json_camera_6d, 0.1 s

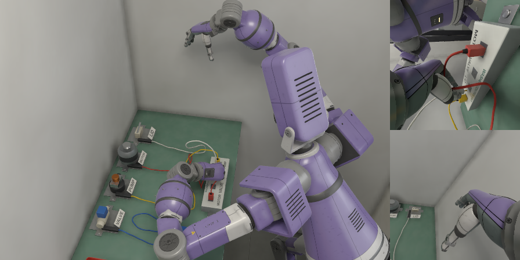R 15 -290 1434, -7 66 75, -75 -53 40, 96, tips 15 -12 123, 21 106 124, 4 106 125, -13 107 122. L 80 150 1497, 15 -13 98, -99 -10 13, 5, tips 15 -32 124, 16 -59 126, 7 -45 63, -10 -43 55. Base. Camera 1208, 0 -73 -68
{"right": {"position": [0.015, -0.290, 1.434], "rotation": [-0.663, 0.531, -0.528, -0.746, -0.532, 0.401], "gripper": 0.096, "thumb": [0.015, -0.012, 0.123], "index": [0.021, 0.106, 0.124], "middle": [0.004, 0.106, 0.125], "ring": [-0.013, 0.107, 0.122]}, "left": {"position": [0.080, 0.150, 1.497], "rotation": [-0.083, 0.987, 0.139, -0.986, -0.102, 0.134], "gripper": 0.005, "thumb": [0.015, -0.032, 0.124], "index": [0.016, -0.059, 0.126], "middle": [0.007, -0.045, 0.063], "ring": [-0.010, -0.043, 0.055]}, "base": [0.000, 0.000, 0.000]}

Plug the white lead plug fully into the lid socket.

{"right": {"position": [0.015, -0.290, 1.434], "rotation": [-0.663, 0.531, -0.528, -0.746, -0.532, 0.401], "gripper": 0.096, "thumb": [0.015, -0.012, 0.123], "index": [0.021, 0.106, 0.124], "middle": [0.004, 0.106, 0.125], "ring": [-0.013, 0.107, 0.122]}, "left": {"position": [0.080, 0.152, 1.498], "rotation": [-0.082, 0.987, 0.140, -0.986, -0.101, 0.134], "gripper": 0.000, "thumb": [0.019, -0.068, 0.107], "index": [0.023, -0.023, 0.105], "middle": [0.007, -0.045, 0.063], "ring": [-0.010, -0.042, 0.056]}, "base": [0.000, 0.000, 0.000]}
